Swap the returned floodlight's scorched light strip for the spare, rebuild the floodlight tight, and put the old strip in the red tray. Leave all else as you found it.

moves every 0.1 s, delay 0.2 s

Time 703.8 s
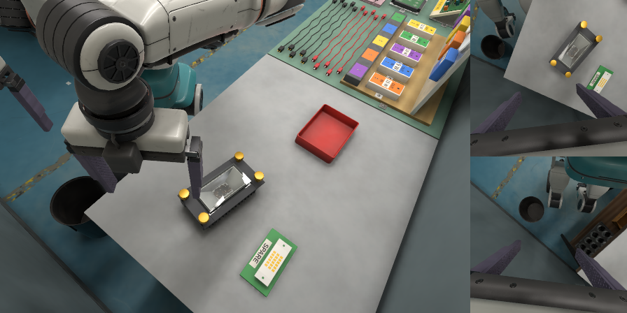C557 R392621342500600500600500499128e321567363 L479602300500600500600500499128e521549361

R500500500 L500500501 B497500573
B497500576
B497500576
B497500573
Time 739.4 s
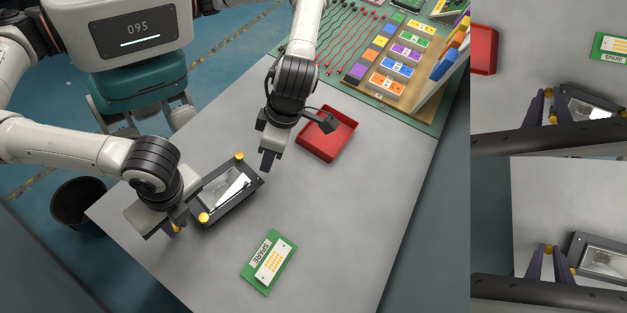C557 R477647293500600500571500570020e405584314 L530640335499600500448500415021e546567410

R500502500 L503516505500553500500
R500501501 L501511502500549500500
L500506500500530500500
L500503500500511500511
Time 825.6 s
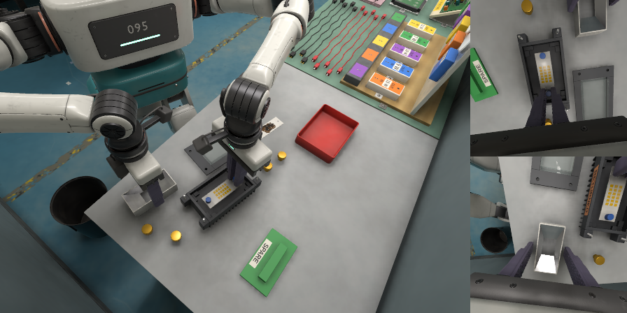C557 R459648318500600500564500423072e384574314 L510645326500600500435500576012e537572395

L500502500500500500500
hold
hold
hold
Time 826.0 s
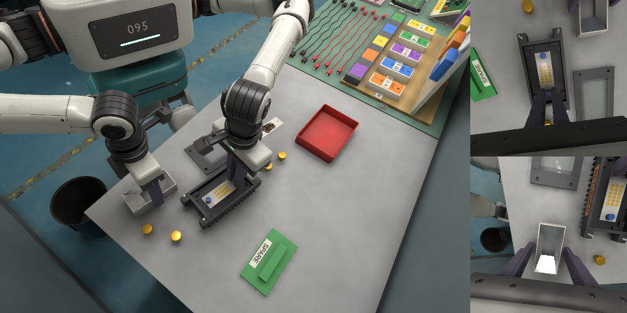C557 R459648318500600500564500423055e384574314 L510645326500600500435500576019e537573396

hold
R500500500500500500496
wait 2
L500496500
L500493500
L500493500
L500494500
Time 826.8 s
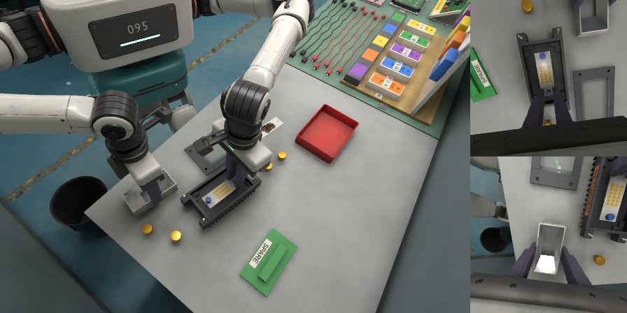C557 R459648318500600500564500423055e384574314 L510644326500600500435500576019e537572396

hold
hold
L500500500500500500481
hold
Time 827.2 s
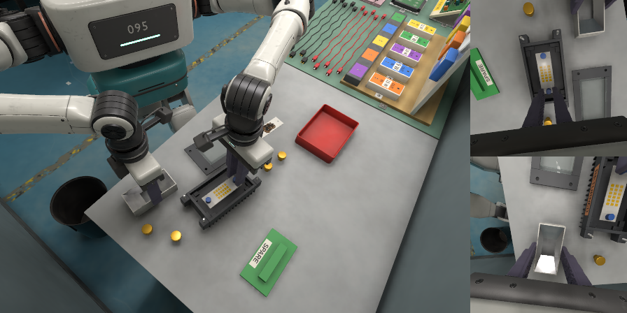C557 R459648318500600500564500423055e384574314 L510642326500600500435500576019e537571396

hold
hold
L500501500
L500504500
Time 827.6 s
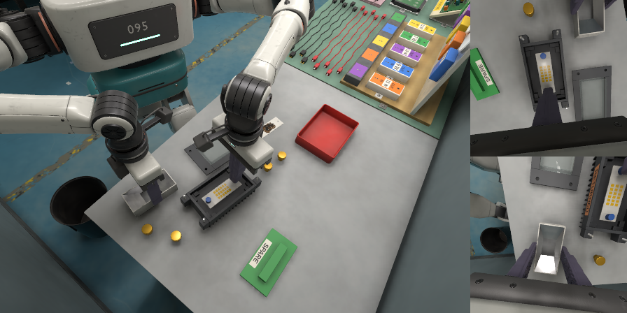C557 R459648318500600500564500423055e384574314 L510642325500600500435500576000e537571396

L500508500
L500510500
L500513500
hold
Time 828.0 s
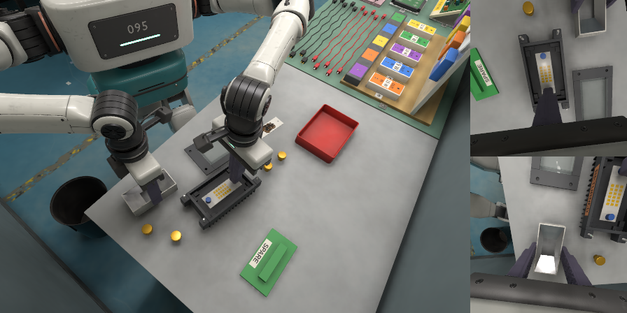C557 R459648319500600500564500423055e384574314 L510643325500600499435501576000e537572396

hold
L500515500
L500517500
hold
hold
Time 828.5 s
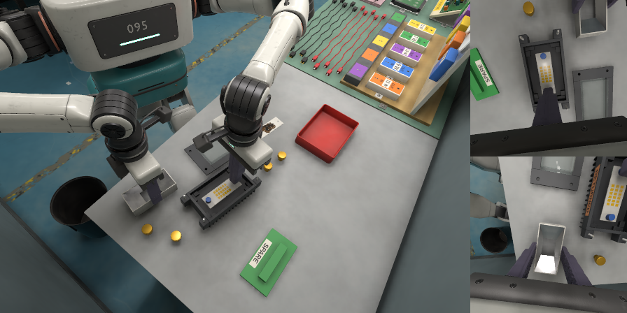C557 R458648319500600500564500423055e384574314 L510643325500600499435501576000e537572396

R501495498 L500511500
R501487498 L500504501
R501477499 L501491502
R502469498 L503480506500500500540
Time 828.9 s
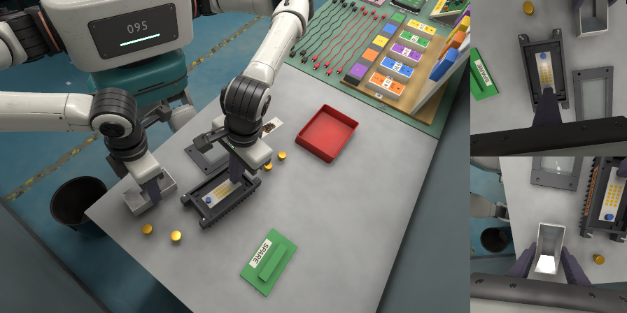C557 R459645318500600500564500423055e384573314 L510643325500600500435500576000e537572396

R506469490e507485505 L508478516500500500540
R512476481 L511486526500500500540
R521486471 L510498537500500500540e524490529
R529495466 L504506544500500500540e525493532
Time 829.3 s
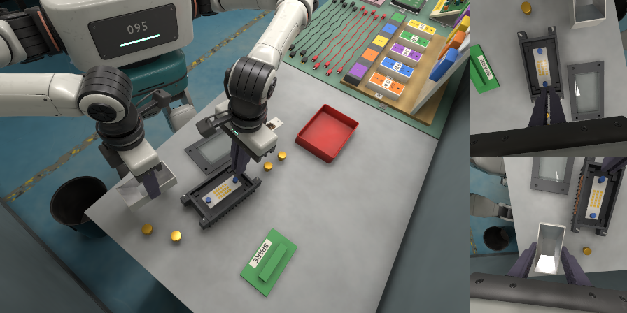C557 R463632313500600500564500423055e387568316 L513636334500600499435501576038e541568402

R536500469 L492510544501500501534e519496526
R541501476499499500500 L481511540
R545501491 L476513532
R546501506 L477514522
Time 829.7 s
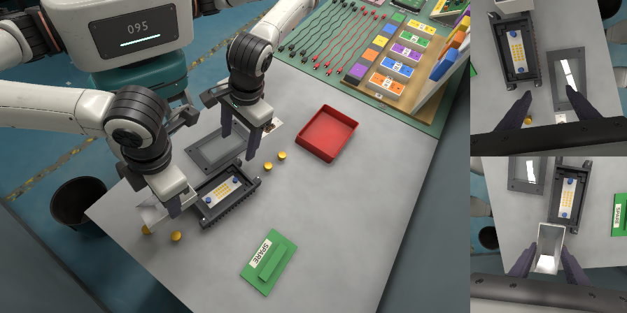C557 R477631302499600501565501424055e405570318 L508640351500600499435500576080e549566414

R544501521 L485513512
R539502530 L493511505
R531506530 L498506502500501500500
R522510525
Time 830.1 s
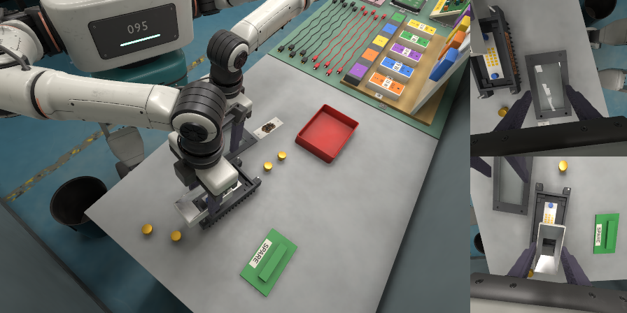C557 R496632311499600500565500424055e423571326 L501645357500600500435500576080e549566414

R512510516
R505509507
hold
hold
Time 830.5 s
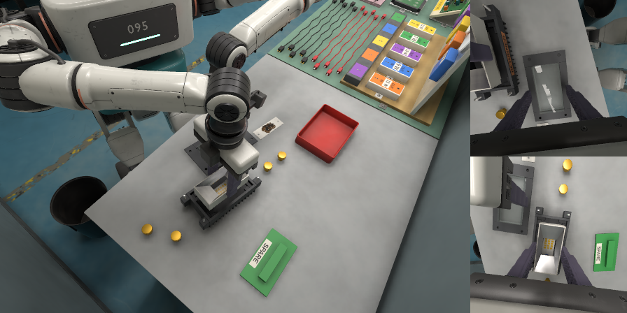C557 R502636319500600500565500424055e427573328 L501645357500600500436500577080e549566414

R500500500
hold
L500502500
R500503500 L500507500
R500506500 L499513501
R500508499 L499513501
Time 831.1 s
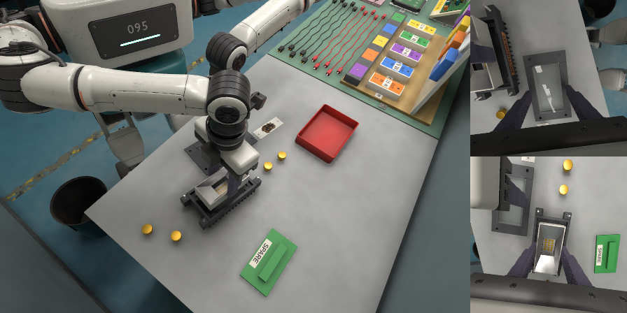C557 R502636319500600500565500424055e427573328 L501646357500600500436500576080e549567414

R500510499 L500510500501501500480
R500511500 L500505500
R500510500 L500502500500500500500
R499506500
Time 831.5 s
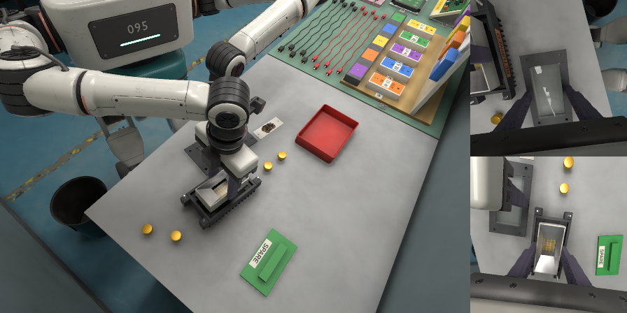C557 R502640319500600500565500424055e427575327 L501651357500600501436500577080e549569412

R499504500
R500502500
L500500500500500500494
hold
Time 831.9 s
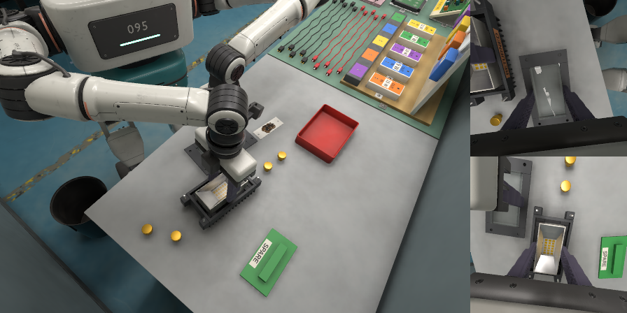C557 R502643319500600500565500424055e427576326 L501651357500600500436500577064e549569412

hold
R500501500500500500517
hold
hold
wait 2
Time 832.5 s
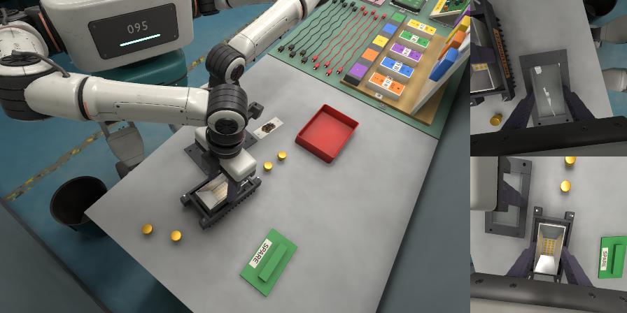C557 R502643319500600500565500424072e427576326 L501651357500600500436500577064e549569412

hold
R500497500
R500491500
R498483499
R494477497
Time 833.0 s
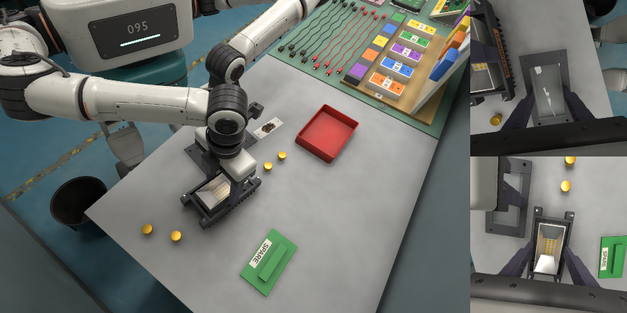C557 R502641319500600500565500424072e427575327 L501651357500600500436500577064e549569412

R485480492500500500460 L500497500
R472491487 L500492500
R462502482500491500500e463497484 L500483499
R456510478500476500500e458502483 L500473499
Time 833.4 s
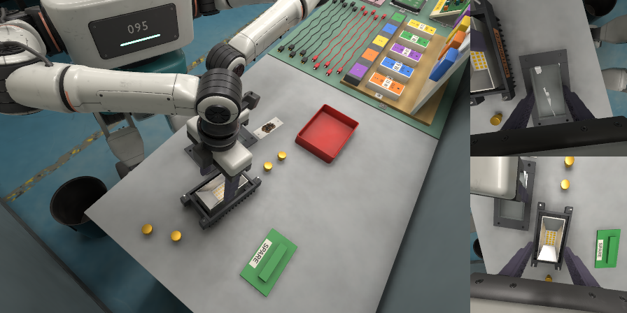C557 R495634315500600500565500424072e420571324 L501650357500600500436500577064e549569413

R453513477500466501500e456507484 L501468495e495486504
R452514477500464501500e456510486 L503471487e492487499
R454514478501463501500e458511490 L505479475
R458515480501463501500 L509489462
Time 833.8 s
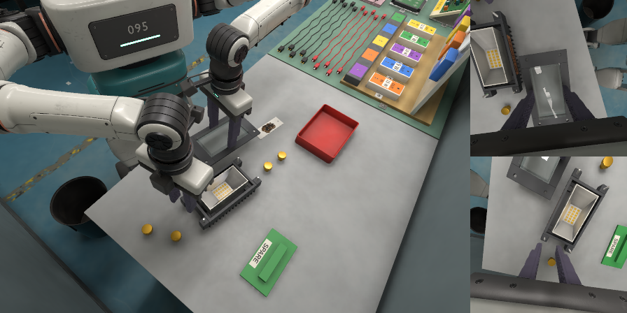C557 R475639304501600499591499460032e401574316 L502637354500600500436500577064e547564414

R467513484500463501500 L511497455500499500500
R479510490500463501500 L511500451
R490505495500471501500 L511500452
R497502498500486500500 L511500454
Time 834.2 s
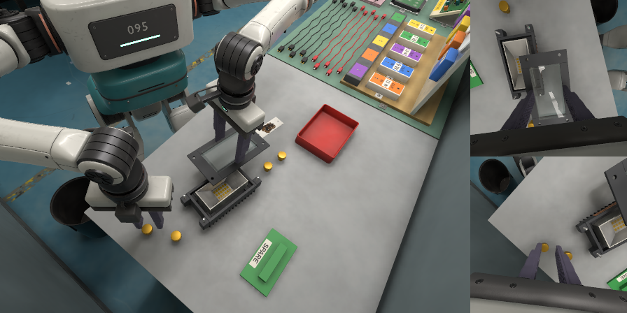C557 R461644296500600500599500515032e388579313 L507635336499600501435499576064e540566403

L509500462
L506500475
L503500486
hold
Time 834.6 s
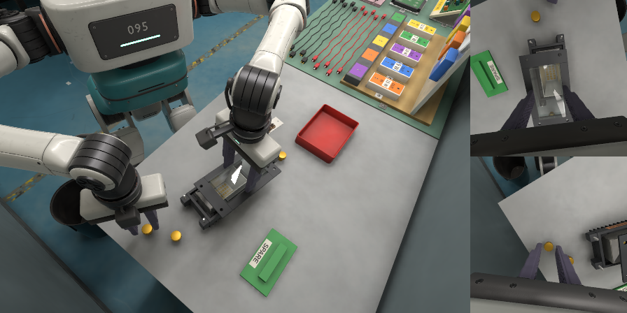C557 R461645295500600500596500527032e387579313 L512635320499600501435499576064e531571392

L501500499499499500500
hold
L500499500500500500500
hold
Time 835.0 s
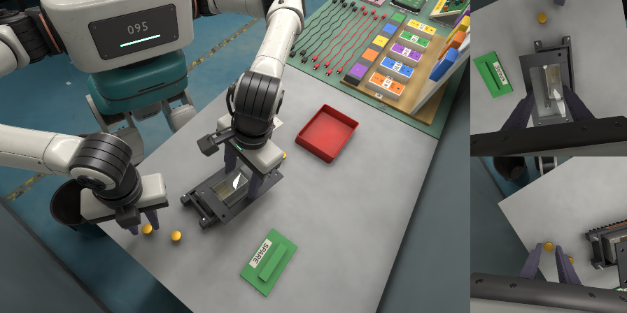C557 R461645295500600500596500527032e387579313 L512635319500600500435500576064e531571392

L496499500
L491500500
L483501500
L476501501
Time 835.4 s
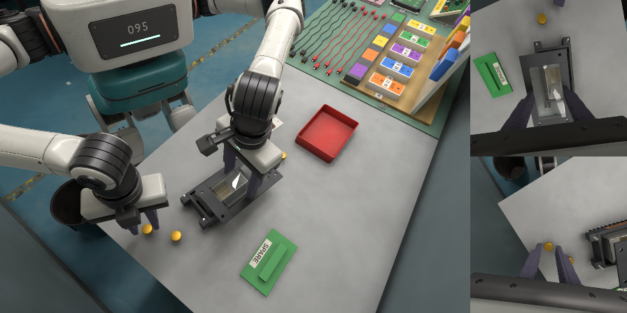C557 R461645295500600500596500527032e387579313 L510635319500600500435500576064e530571391

L478503501
L487506500
L494510500
L498512500
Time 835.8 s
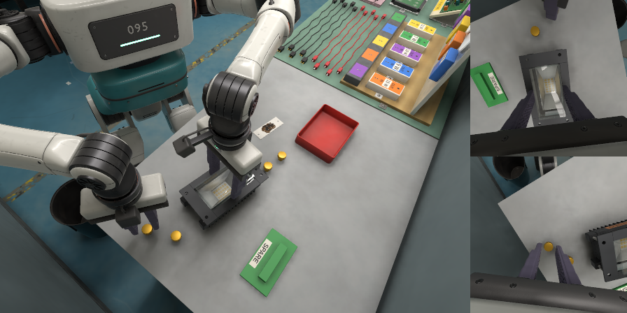C557 R461645295500600500596500527032e387579313 L502637318500600500435500576064e527571389

L500510500e501501500
L501506500
L500502500
L500501500
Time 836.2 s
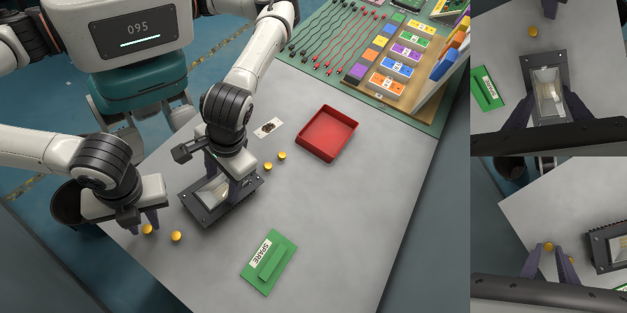C557 R461645295500600500596500527032e387579313 L502641318500600500435500576064e528572389

hold
hold
L500501500500500500516
hold
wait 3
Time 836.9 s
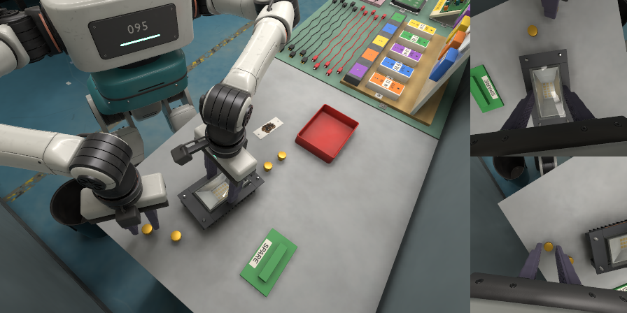C557 R461645296500600500596500527032e387579313 L502641318500600500435500576068e527572389

hold
L500498500500498500500
L500493500500491500500
L501486501500483500500
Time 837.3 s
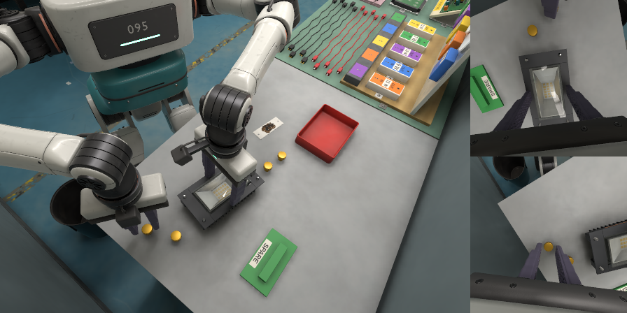C557 R461645295500600500596500527032e387579313 L502641318500600500435500576080e527572389

L505479503500480500500
L511478507500480500460
L522488514500480500460
L533501521500480500460
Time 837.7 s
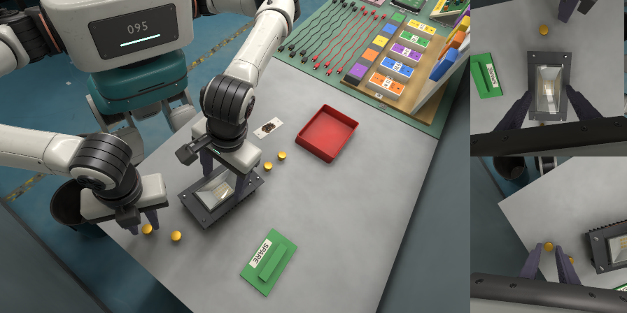C557 R461645295500600500596500527032e387579313 L503634319500600500418500557080e528568391

L541510525500480500500
L544515528500480500464
L545516529500480500500e531500532
L545516529501481500500
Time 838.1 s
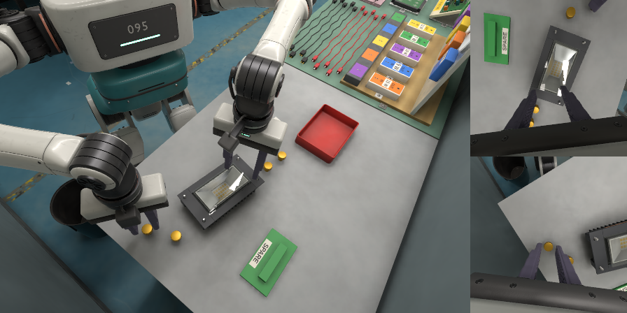C557 R461645295500600500596500527032e387579313 L518635330500600500404500529035e542567404

L543516527501481500500
R500500500 L538514524500480500500
L528510518500480500500
L517506511501482500500
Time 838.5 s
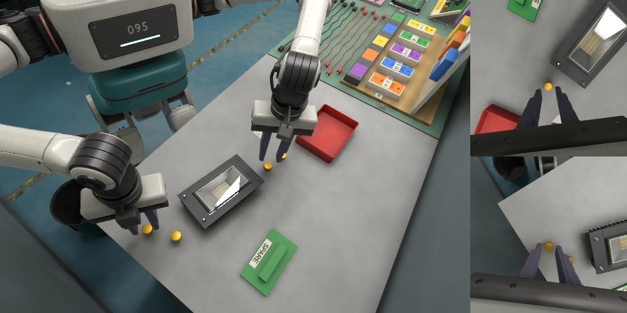C557 R461645296500600500596500527032e387579313 L538643345500600499400500495032e552568418

L508503504501490499500
hold
L500500500500500500500
hold
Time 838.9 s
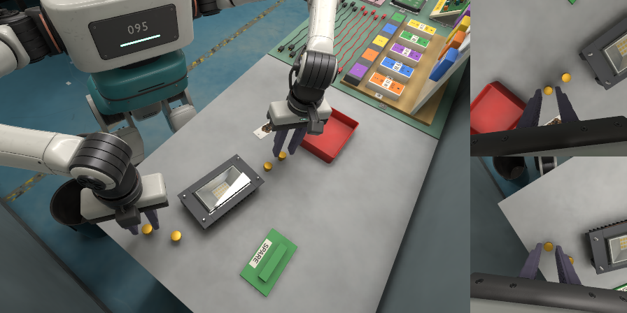C557 R461645295500600500596500527032e387579313 L542645348500600500402500479032e554569421

R500501500 L500501500
R500506500 L500506500
R499511500 L500511500
R499511500 L500511500
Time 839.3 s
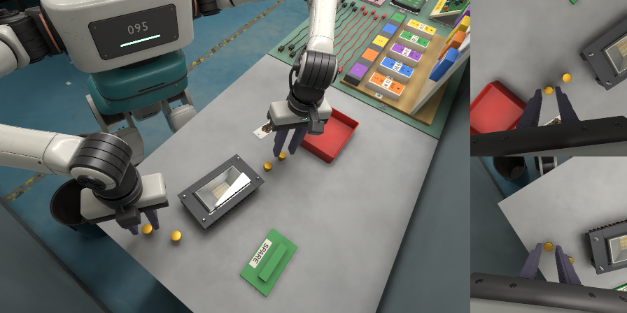C557 R461645296500600500596500527032e387580312 L542645348500600500402500479032e554569421

R500508500 L500508501
L500504501
hold
R500500500500500500468 L500500500500500500468
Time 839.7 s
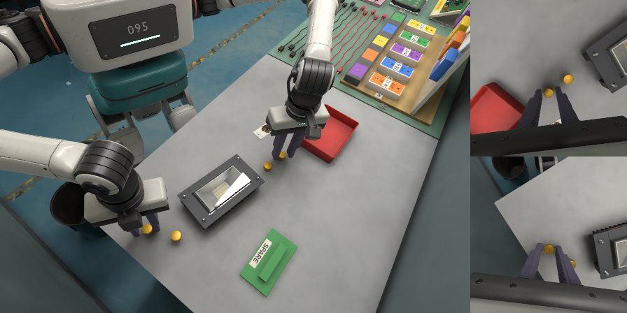C557 R460649295500600500596500527032e387582312 L543649348500600500402500479032e555571421

hold
hold
hold
hold
hold
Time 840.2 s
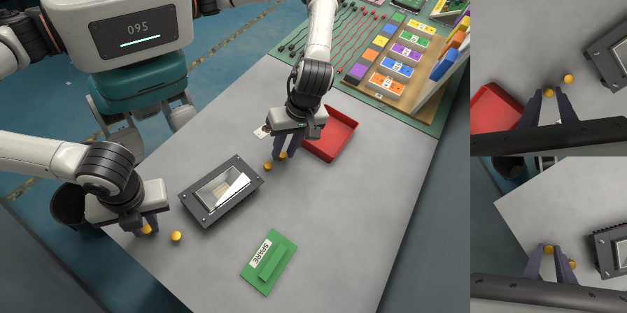C557 R460650295500600500596500527021e387582312 L543650348500600500402500479022e555571421

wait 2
R502495500500493500500 L498494499500478500500e496492499
R505488500500486500500 L495487498500455500500e493485498
R514480501500484500500 L485480496500448500500e489481495
R526476501500484500500 L474476494500448500500
